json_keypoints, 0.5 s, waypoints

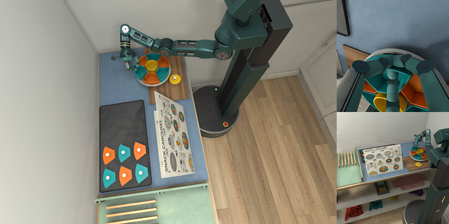R 627 -78 95, -8 37 -92, -38 -87 -32, 0, tips 0 -6 152, 7 4 152, -9 5 152. Base. Camera 434 668 1117, 1 -37 -93, -99 14 -6
{"arm": {"points": [636.6, -122.5, 206.3, 630.3, -68.9, 98.7, 622.8, -86.3, 92.3], "thumb": [0.0, -6.0, 152.0], "index": [6.5, 3.8, 151.5], "middle": [-9.4, 5.4, 152.5]}, "base": [0.0, 0.0, 0.000]}

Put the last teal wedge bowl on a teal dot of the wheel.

{"arm": {"points": [624.6, -116.8, 198.0, 626.4, -63.3, 89.8, 616.4, -86.9, 81.3], "thumb": [0.0, 8.8, 143.7], "index": [-11.5, -7.2, 138.5], "middle": [12.6, -6.6, 137.4]}}
